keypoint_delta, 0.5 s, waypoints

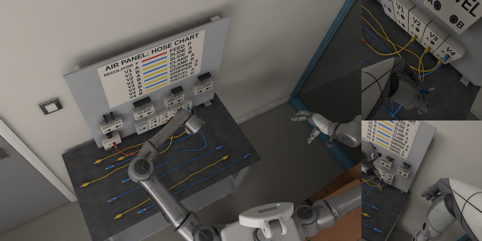R 578 1202 654, -27 96 12, -42 -23 88, 104, tips 9 -10 133, 25 112 135, 6 113 135, -11 113 131. L 144 1454 823, 64 62 45, 73 -67 -12, 0, tips 18 -40 122, 19 -62 123, 7 -49 68, -11 -47 60. Base. Camera 1598, 2 87 50, 100 -2 0

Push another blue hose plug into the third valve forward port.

R500500500499500499499500499i500500500m500500500r500500500 L439532497491476537498481527t500491496i501508496m500500501r500500500
